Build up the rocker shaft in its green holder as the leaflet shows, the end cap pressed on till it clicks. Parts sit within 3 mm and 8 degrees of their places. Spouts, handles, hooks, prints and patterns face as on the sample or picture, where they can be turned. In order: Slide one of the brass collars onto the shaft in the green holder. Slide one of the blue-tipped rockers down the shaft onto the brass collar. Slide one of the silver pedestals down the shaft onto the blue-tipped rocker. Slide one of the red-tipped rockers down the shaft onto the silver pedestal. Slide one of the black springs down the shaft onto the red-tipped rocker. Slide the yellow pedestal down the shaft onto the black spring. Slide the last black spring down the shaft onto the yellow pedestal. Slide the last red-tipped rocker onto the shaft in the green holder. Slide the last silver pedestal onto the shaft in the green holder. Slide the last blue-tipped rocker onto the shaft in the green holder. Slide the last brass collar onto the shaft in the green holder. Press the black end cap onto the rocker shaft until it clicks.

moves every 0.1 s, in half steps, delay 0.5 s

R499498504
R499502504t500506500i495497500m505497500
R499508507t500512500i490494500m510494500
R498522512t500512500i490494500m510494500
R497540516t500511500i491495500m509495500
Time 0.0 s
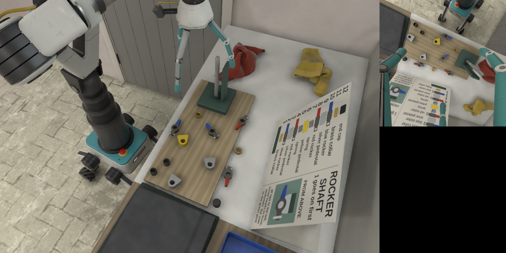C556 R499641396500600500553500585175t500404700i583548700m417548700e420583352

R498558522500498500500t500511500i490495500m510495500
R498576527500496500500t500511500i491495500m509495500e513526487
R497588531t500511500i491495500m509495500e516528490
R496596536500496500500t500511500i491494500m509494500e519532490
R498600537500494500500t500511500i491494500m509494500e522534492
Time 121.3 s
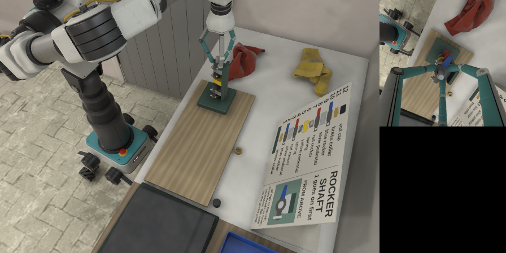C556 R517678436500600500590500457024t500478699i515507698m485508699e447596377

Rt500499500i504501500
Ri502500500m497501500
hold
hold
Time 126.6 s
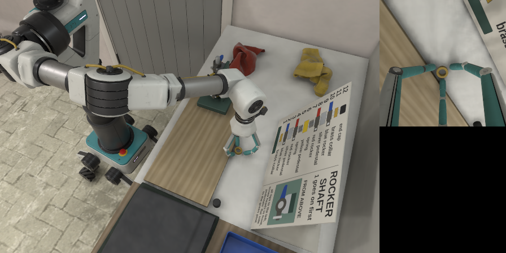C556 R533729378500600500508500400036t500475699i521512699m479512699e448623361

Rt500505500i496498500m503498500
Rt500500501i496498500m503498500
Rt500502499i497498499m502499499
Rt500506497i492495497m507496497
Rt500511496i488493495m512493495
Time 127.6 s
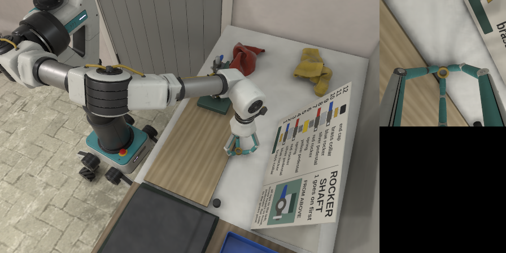C556 R533729378500600500508500400023t500484699i516509699m483510699e448623361

R497484503
R499468504
R497436510500496500500
R493410520500490500500
R489392538500478500500e483442502
R483386554500466500500
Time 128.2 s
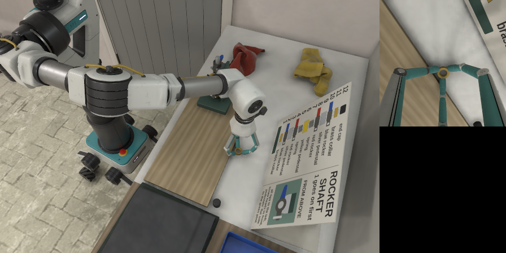C556 R533729378500600500508500400022t500484698i516509699m484509699e448623361

R479386569500456500500
R476390576500450500500
R474396580500448500500e487446515
R473398585500448500500e489448519
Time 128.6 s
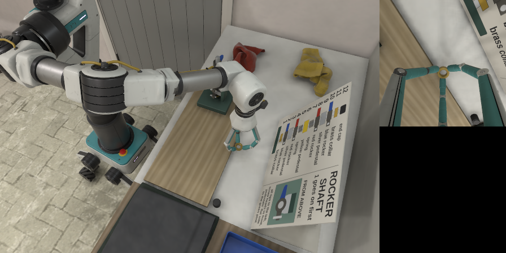C556 R533720379500600500510500401022t500484698i515509699m484509699e447619360

R474398588499448502500e495452527
R471400591499448502500e495456527
R472402589500448503500e497462529
R471404591502448501500e497462529
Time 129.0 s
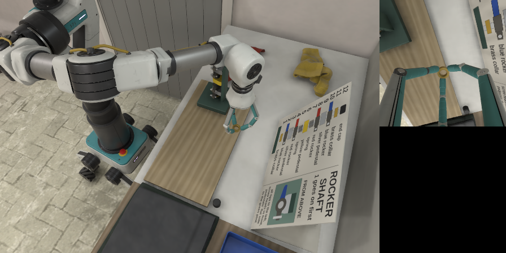C556 R530703389500600500532500405022t500484698i515509699m484509699e444609361

R473406592502448501500i486494495
R473408595500448500500
R470414598500448500500
R471422601500450500500
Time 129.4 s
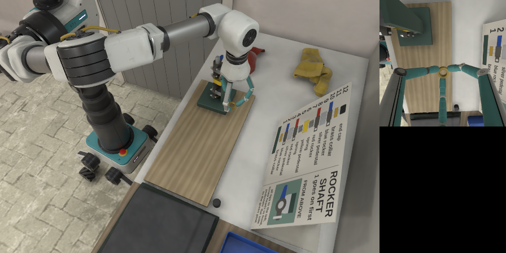C556 R526688402500600499556499417022t500484698i515509699m484509699e443601364

R471436606500458500500
R472452605500466500500e510476553
R477470590e511484546
R482484568e510492535
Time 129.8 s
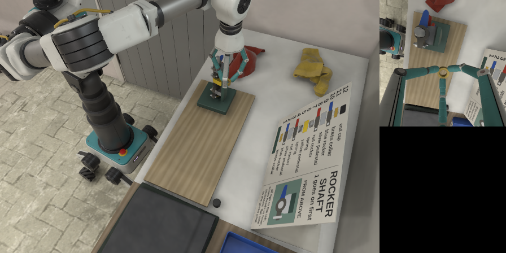C556 R522674415500600500577500436022t500485698i515510699m483509699e442595369

R488492542t500509498i487492495e508496522
R493496520502498501500
hold
hold
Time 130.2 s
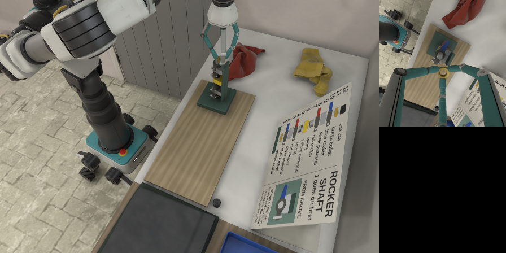C556 R518665430500600500589500454022t500485698i515510699m483509699e443591375

hold
hold
R499510504
R499520504
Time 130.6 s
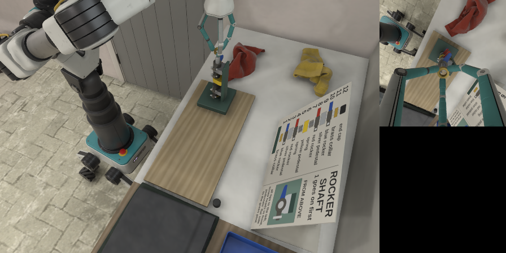C556 R516664437500600500590500457022t500484699i515509699m483509699e444589379

R499528504
R499528504
R497526503
R497526503
R499526502
